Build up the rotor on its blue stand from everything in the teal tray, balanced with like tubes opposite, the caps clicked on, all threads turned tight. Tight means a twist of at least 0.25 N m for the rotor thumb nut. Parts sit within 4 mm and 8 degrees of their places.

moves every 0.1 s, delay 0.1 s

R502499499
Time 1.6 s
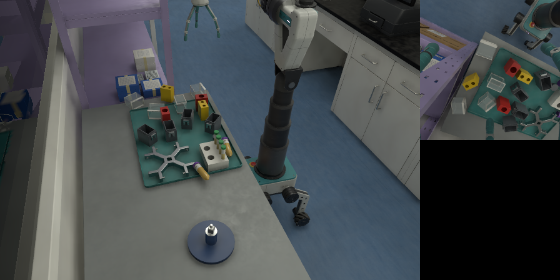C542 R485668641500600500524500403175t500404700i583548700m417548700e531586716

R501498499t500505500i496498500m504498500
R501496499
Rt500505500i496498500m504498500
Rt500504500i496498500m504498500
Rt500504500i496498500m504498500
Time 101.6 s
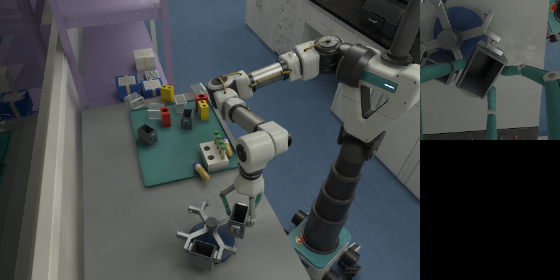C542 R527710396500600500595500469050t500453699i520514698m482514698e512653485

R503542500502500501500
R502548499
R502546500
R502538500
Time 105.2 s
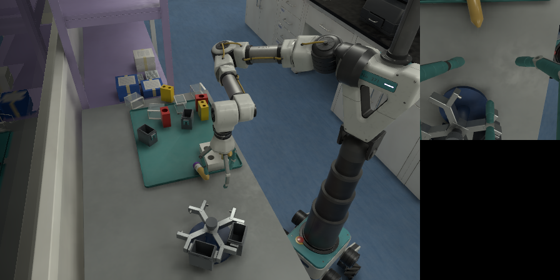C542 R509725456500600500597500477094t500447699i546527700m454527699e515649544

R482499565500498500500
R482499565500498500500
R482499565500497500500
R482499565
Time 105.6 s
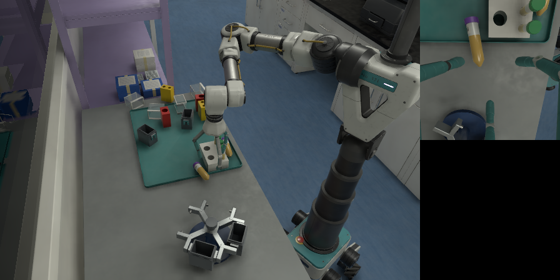C542 R502726479500600500598500480094t500447699i546527700m454527699e524639564

R482499565500498500500
R482499565500498500500
R482499565500497500500e533472530
R481499565
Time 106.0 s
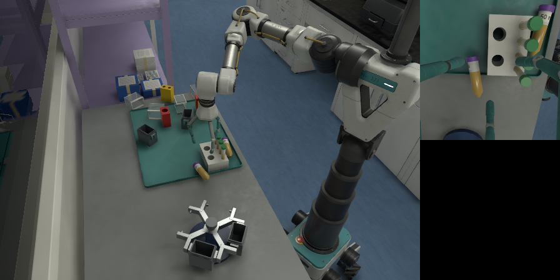C542 R495726502500600500598500483094t500447699i546527700m454527699e536627578

R482500565500497500500
R482501566
R482503566501497501500
R482505565
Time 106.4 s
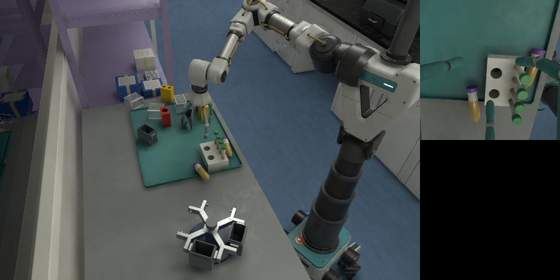C542 R488726524501600500599499486094t500447699i546527700m454527699e546619586

R482507564500498501500
R482508565500498500500e511495506
R482509565500497500500e508500505
R482508564
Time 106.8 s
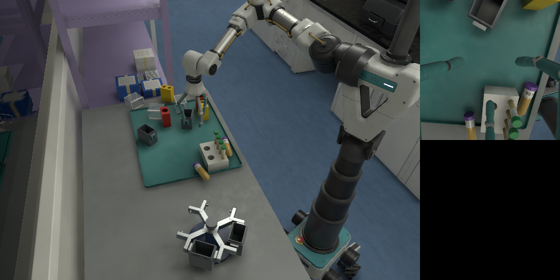C542 R481729547500600500599500489094t500447699i546527700m454527699e552614589

R483508561500498501500
R486506552501498501500
R490505540
R494502523
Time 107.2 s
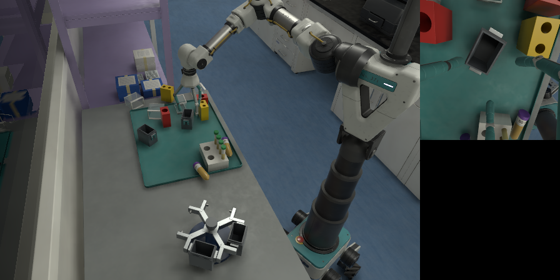C542 R475732568500600499600500491094t500447699i546527700m454527699e554614590

hold
R501499502
hold
R502498500500500500500
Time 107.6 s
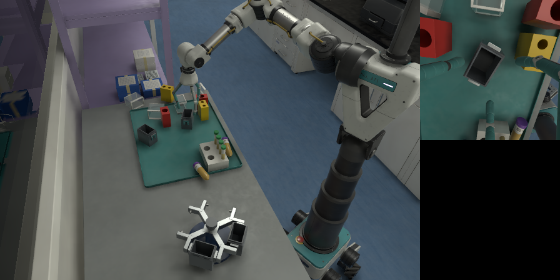C542 R474733572500600500600500492094t500447699i546527700m454527699e553614590

hold
R501498499
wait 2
R501499498
hold
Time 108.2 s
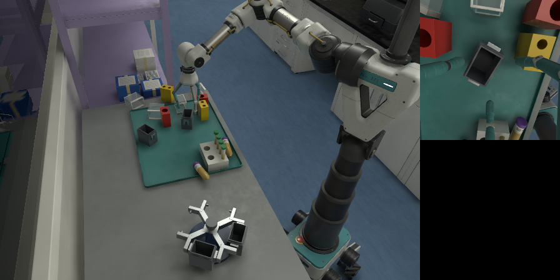C542 R474733572500600500600500492094t500447699i546527700m454527699e553614590

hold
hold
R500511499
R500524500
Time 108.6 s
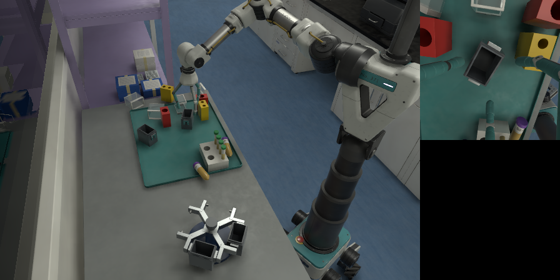C542 R474733571500600500600500492094t500447699i546527700m454527699e553614590

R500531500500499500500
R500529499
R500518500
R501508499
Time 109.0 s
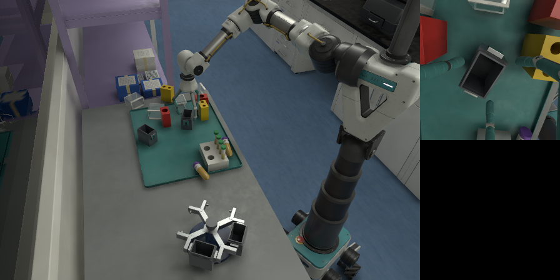C542 R473743571500600500600500493094t500447699i546527700m454527699e549617588

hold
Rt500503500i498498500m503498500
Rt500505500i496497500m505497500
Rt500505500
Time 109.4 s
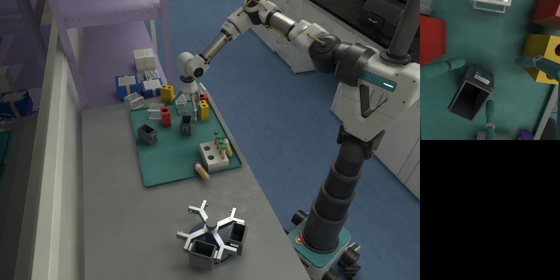C542 R473745572500600500600500493091t500448699i545526700m455526699e548618587

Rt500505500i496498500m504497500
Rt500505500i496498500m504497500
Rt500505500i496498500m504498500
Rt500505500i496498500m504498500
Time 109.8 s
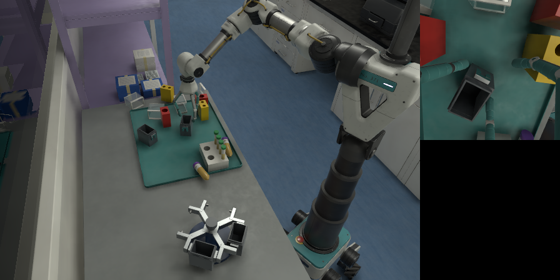C542 R473745572500600500600500493078t500455699i540523700m461523699e548618587

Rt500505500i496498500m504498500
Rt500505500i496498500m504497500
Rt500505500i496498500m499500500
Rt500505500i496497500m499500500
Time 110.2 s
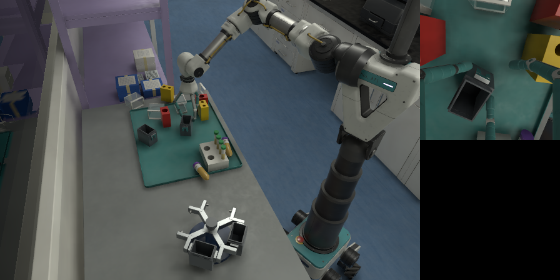C542 R473745571500600500600500493068t500461700i536521700m464522699e548618587

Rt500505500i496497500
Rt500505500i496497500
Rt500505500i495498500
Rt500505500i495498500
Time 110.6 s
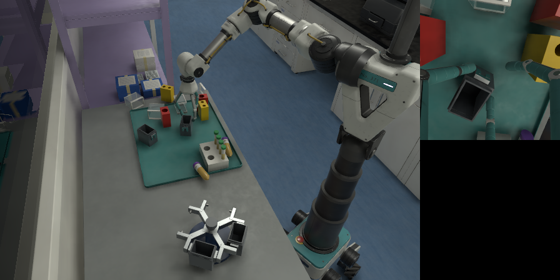C542 R473745572500600500600500493061t500468700i531517700m463522699e548618587

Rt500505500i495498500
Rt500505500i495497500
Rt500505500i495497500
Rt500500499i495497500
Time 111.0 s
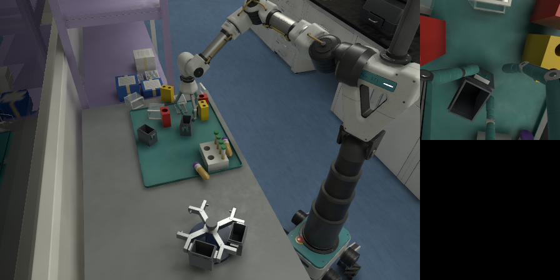C542 R473745572500600500600500493053t500473700i525514700m463522699e548618587

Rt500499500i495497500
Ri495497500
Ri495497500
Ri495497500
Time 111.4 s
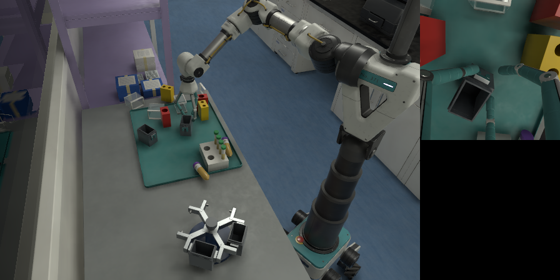C542 R473745572500600500600500493048t500473700i518511700m463522699e548618587

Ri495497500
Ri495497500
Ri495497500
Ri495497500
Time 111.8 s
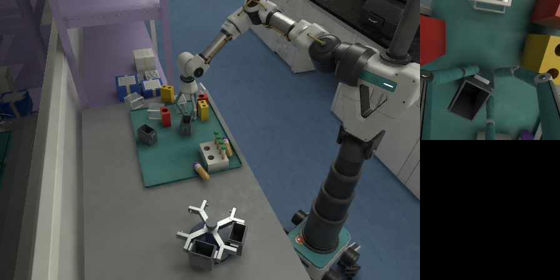C542 R473745572500600500600500493044t500473700i512507700m463522699e548618587

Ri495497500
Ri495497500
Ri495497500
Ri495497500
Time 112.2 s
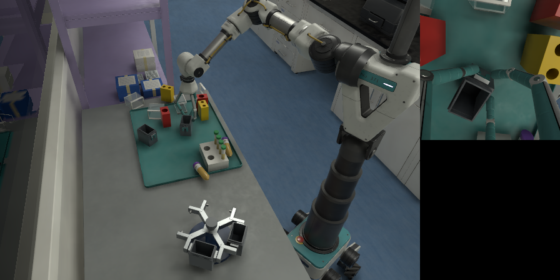C542 R473745572500600500600500493039t500473700i506504700m463522699e548618587

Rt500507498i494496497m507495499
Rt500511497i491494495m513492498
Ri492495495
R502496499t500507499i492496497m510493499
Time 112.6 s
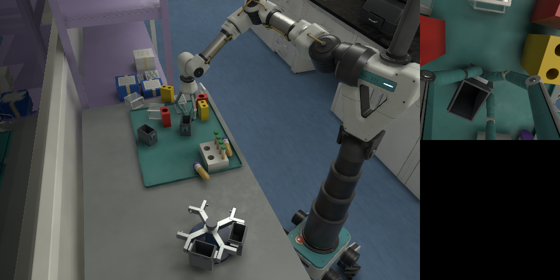C542 R473745572500600500600500493024t500481697i499498697m470518698e548618587

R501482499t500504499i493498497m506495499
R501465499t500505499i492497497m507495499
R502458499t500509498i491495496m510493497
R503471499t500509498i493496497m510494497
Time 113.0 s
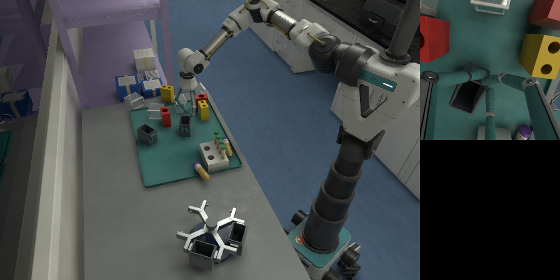C542 R473738571500600500600500493018t500488696i491495693m480512697e550616588

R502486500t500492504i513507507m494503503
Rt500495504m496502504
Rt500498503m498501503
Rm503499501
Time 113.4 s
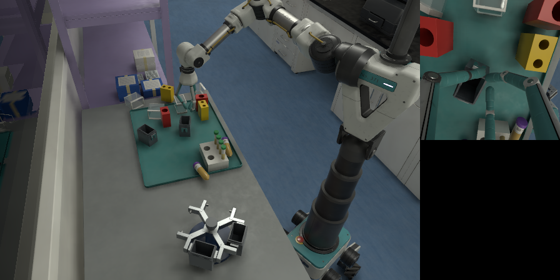C542 R473733572500600500600500493013t500485699i500500699m480512699e553614589

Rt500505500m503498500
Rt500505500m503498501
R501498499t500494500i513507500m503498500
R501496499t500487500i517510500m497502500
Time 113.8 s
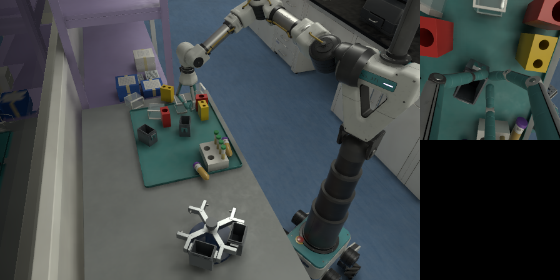C542 R473733572500600500600500493008t500491700i502502700m484509700e553614589

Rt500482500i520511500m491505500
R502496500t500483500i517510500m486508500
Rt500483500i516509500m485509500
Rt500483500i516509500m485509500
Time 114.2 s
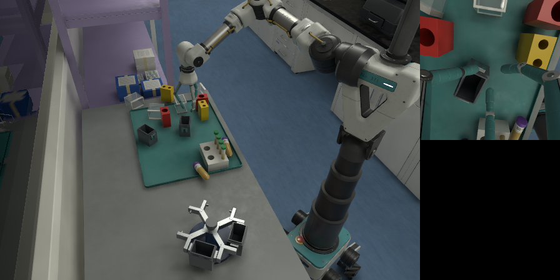C542 R473732572500600500600500493048t500469700i526515700m474515700e553614590

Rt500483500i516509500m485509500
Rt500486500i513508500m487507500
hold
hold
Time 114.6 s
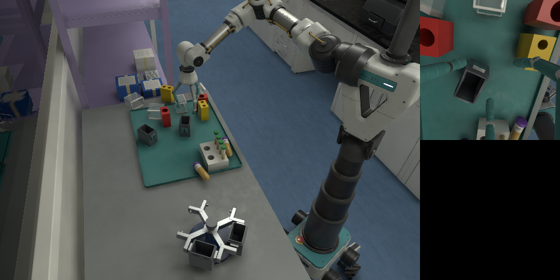C542 R473732572500600500600500493089t500449700i544526700m456525700e553613590

R500499497500505500500
R498499494500511500500
R496499491500517500500
R495500489500520500500
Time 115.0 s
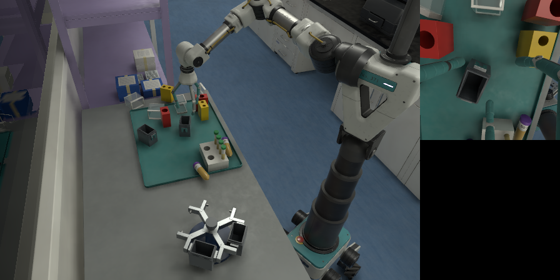C542 R473732571500600500599500485093t500447700i546527700m454526700e553614589

R495500488500522500500
R495500488500522500500
R494499488500523500500
R494499488500523501500
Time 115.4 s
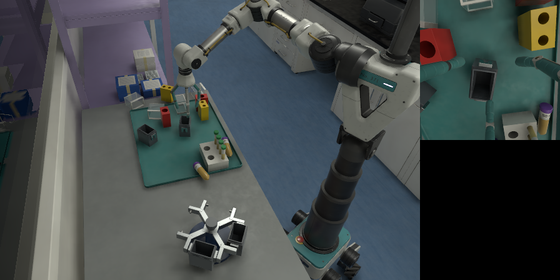C542 R470733567500600500592500460093t500447700i546527700m454526700e550615588

R494499488500523500500
R495500488501523500500
R494499489500523500500
R494499489500523500500
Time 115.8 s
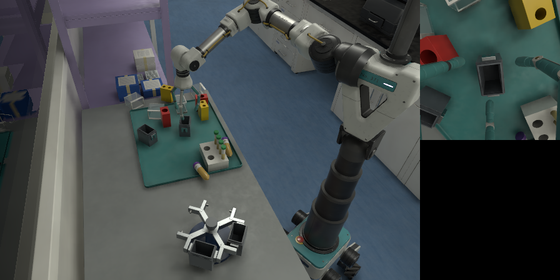C542 R468733563500600500577500436093t500447700i546527700m454526700e548617587

R495499489500522500500
R495500489500521500500
R496499490500518501500
R497499493500514501500
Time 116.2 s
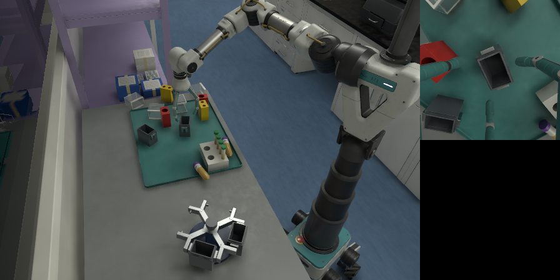C542 R466733559500600500557500418093t500447700i546527700m454526700e545618585

hold
R501499498500503500500
hold
hold
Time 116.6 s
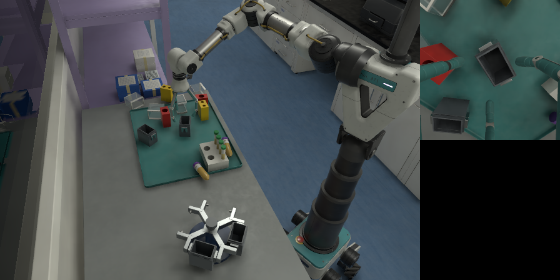C542 R465733558500600500549500413093t500447700i546527700m454526700e545619585

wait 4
R502498501
hold
hold
hold
R502512499
R502524499500501500500
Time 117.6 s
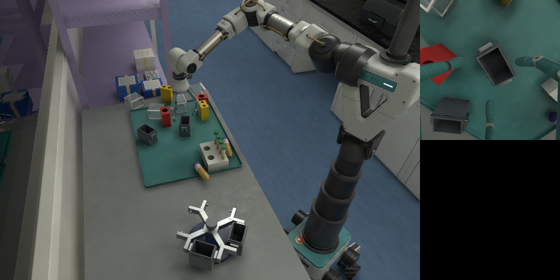C542 R465733558500600500550500413093t500447700i546527700m454526700e545619585

R503532499
R501528499
R502518499
hold
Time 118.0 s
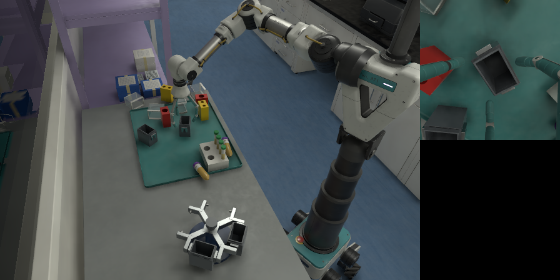C542 R465743558500600500549500413093t500447700i546527700m454526700e542622583

R502500500501500500500
Rt500503500i498499500m502499500
Rt500505500i496497500m504498500
hold
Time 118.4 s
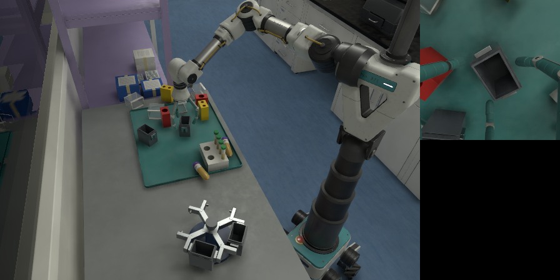C542 R465745558500600500549500413093t500448700i546527700m454526700e541623582

Rt500505500i496497500m504498500
Rt500505500i496498500m504498500
Rt500505500i496498500m504498500
Rt500505500i496498500m504498500
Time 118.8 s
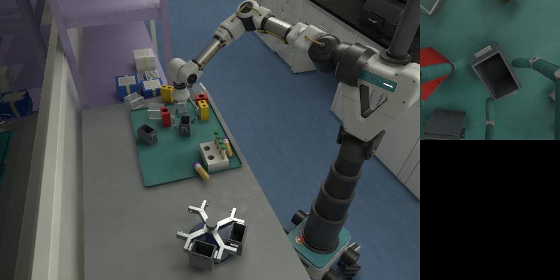C542 R465745558500600501549500413080t500454700i541523700m459524700e541623582

Rt500505500i495497500m504497500
Rt500505500m504497500
Rt500505500i500500499m504497500
Rt500505500m505498500
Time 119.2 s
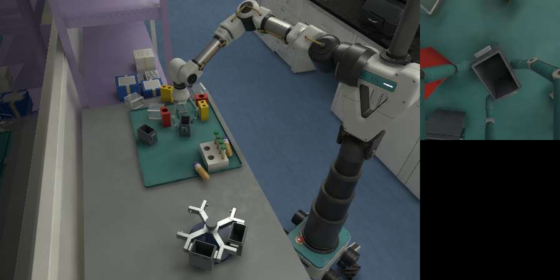C542 R465745558500600501549500413071t500459700i538522700m464520700e541623582

Rt500506500m505498500
Rt500500499m505498500
Ri500499500m505498500
Rm505498500
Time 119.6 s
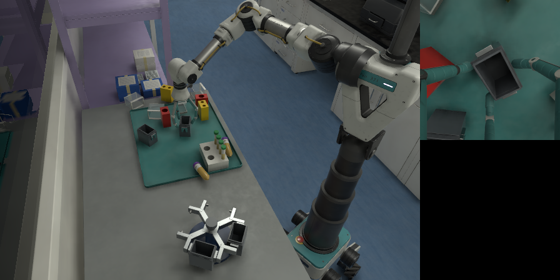C542 R465745558500600501549500413067t500463699i540523699m468518700e541623582

Rm505498499
Ri499500500m506498499
hold
Rt500503500i495498500m505498499
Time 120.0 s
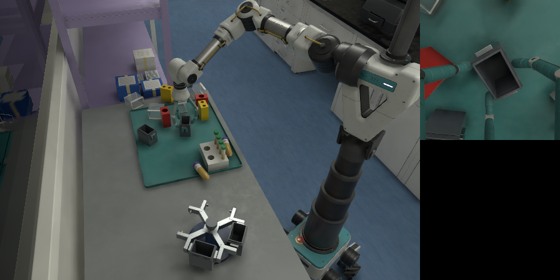C542 R465745558500600501549500413066t500461699i541523699m470516700e541623582

Rt500511499i485492498m514493497
Rt500518496i476487495m523488493
Rt500518495i474485494m525488492
R502496499t500518496i469482493m524492493
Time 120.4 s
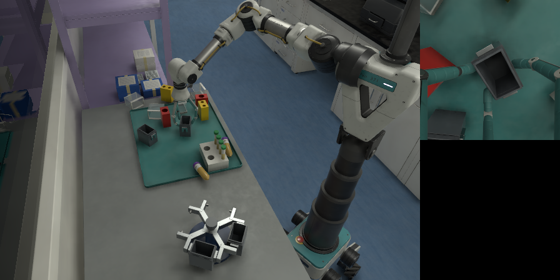C542 R465745558500600501549500413054t500470698i540523699m477507697e541623582

R502484495t500513498i469481493m519499496
R502471489i470481493m517503497
R503464472499502501500i471479493m518505497
R505465455500503500500m519506496
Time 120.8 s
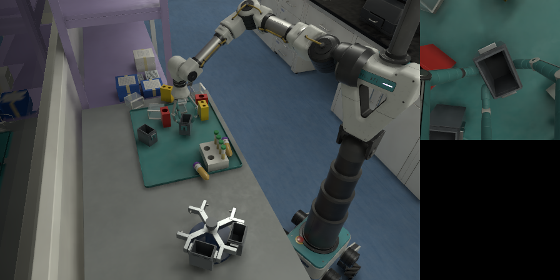C542 R465740556500600501549500413048t500475697i540525700m481503697e542622583

R506472441500504500500
R505479435500504500500m519507496
R505483434500504500500
R506485433500503500500
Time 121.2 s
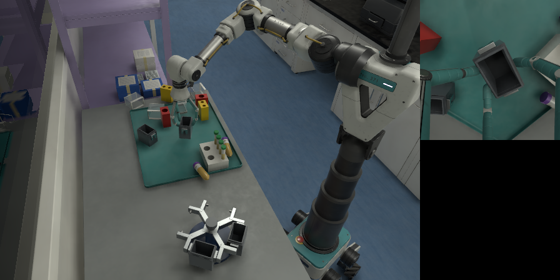C542 R467731536500600501545501411048t500476697i543523700m483505697e541622582

R506485433500504499500t501507498m519506495
R506486433499504500500
R506486434499504500500t500509497i466483493m516494494
R507486434499504500500
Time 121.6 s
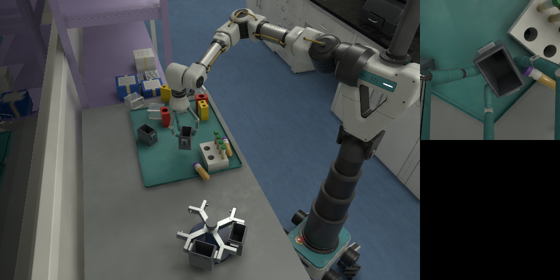C542 R468727513500600500540501409048t500477697i544523700m483507697e534629576

R507487434500504500500e474522468
R506487433500503500500i469480493m517500495e473522463
R506486433500503500500i471478493m517503496e474521461
R506486433500504500500i472477493m518504496e475520458
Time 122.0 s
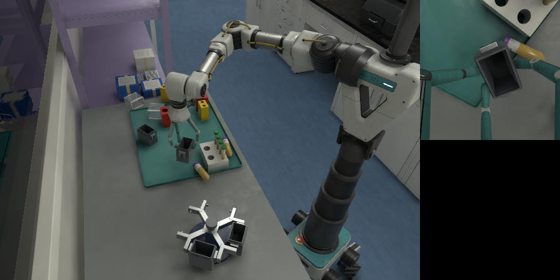C542 R470723490500600501536501407046t500477696i541525700m483501696e525637565

R506486434500504500500e476518455
R506487434500504500500e477516452
R506486434499504500500m517505496e479514450
R506486433499504500500e481512448
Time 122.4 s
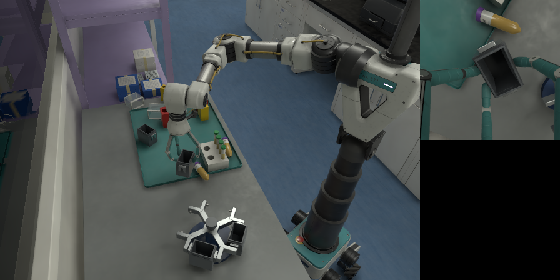C542 R472719467500600501532501405046t500477696i543523700m484502696e516643550

R506486434499504500500
R507487434500504500500
R507487434500503500500
R507487433500503501500
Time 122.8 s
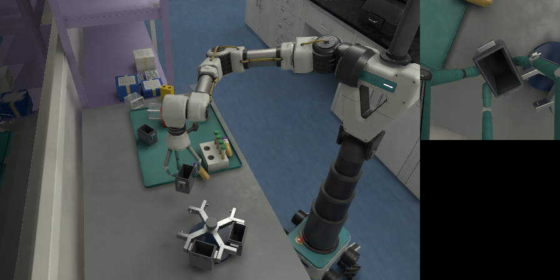C542 R473715444501600500527500404046t500477696i544522700m484503696e510647530

R506487434500504501500
R506488437500504501500i468480492m517505496
R506490446499503500500
R505491459499502500500
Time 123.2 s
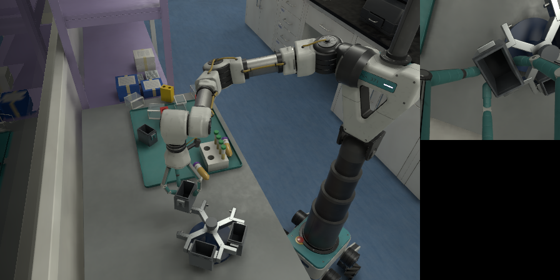C542 R475712421500600501523501403046t500477696i544522700m485503696e508649509

R503494477
hold
hold
R502497500
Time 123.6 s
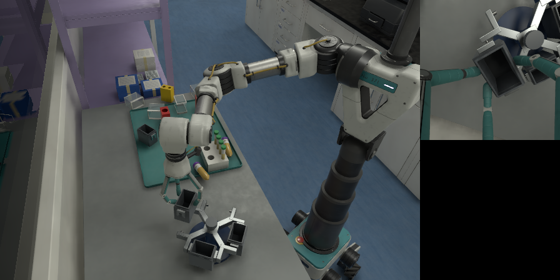C542 R475711413500600500522500402046t500478696i545522700m485504696e508649498

Rm517505496
R502499499
R501510499500500499500i466481492m517506496
R499524499500500497500i465484493m514497495e502507495
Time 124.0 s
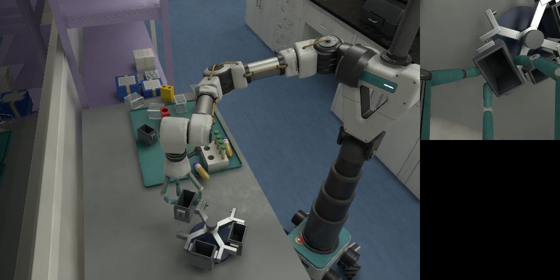C542 R475711412500600500522500402046t500478696i545522700m485504696e508649498

R499539499e504514495
R499547498499500497500e505517495
R501545499i469480493m516500495
R501537500i471478493m517502495
